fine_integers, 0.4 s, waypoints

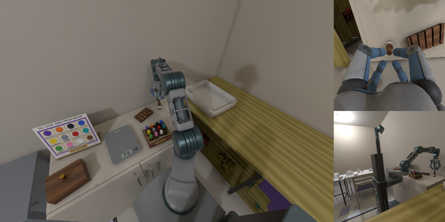R 634 -275 126, 0 0 -100, 81 58 0, 32, tips 0 -25 158, 26 0 157, 0 25 157, -25 0 157. Base. Camera 5 114 710, 56 -42 -71, -60 -80 0
63402,-27533,12605,-14340,-27942,-47,3157,0,-2546,15753,2551,0,15724,0,2511,15723,-2508,0,15723,0,0,0

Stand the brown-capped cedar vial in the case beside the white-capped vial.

63239,-27405,11013,-14337,-27947,-44,3171,0,-2499,15765,2563,0,15721,0,2493,15761,-2555,0,15715,9,1,2
